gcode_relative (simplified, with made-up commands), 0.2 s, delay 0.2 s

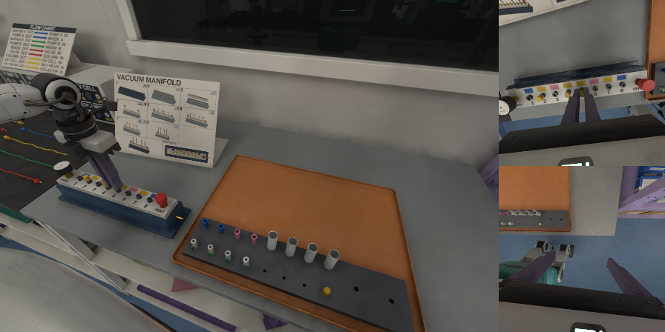R 307 -316 405, 0 0 -100, 0 -100 0, 128. L 333 551 108, 0 0 -100, 13 -99 0, 11. Base. Head 27 42. Camera 145 38 534, 66 34 -67, 45 -89 0

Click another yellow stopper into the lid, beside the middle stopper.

T2 G91 G1 X0.1 Y0.0 Z-3.4 A0.0 B0.0 C0.0 S0.5
